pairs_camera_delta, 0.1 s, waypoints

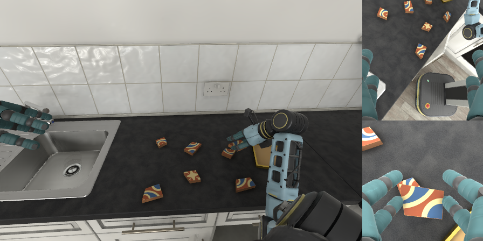R 226 78 651, -35 33 88, 83 -32 45, 46, tips 19 -31 131, 19 31 131, -19 33 131, -19 -33 131. L -299 16 341, 72 35 60, 59 14 -80, 112, tips 19 66 131, 19 -66 131, -19 -66 131, -19 66 131. Base. Camera 520, 0 -82 -58

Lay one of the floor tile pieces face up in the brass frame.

R: position x=+74 y=-2 z=+1 rotation rx=+0.2 ry=-16.6 rz=-11.7 grip=-1 thumb thumb_x=+0 thumb_y=+0 thumb_z=+0 index index_x=+0 index_y=+0 index_z=+0 middle middle_x=+0 middle_y=-15 middle_z=-3 ring ring_x=+0 ring_y=+16 ring_z=-3 | L: position x=+0 y=+0 z=+0 rotation rx=+0.1 ry=+0.0 rz=+0.0 | base forward=+0 left=+0 turn_left=+0.0
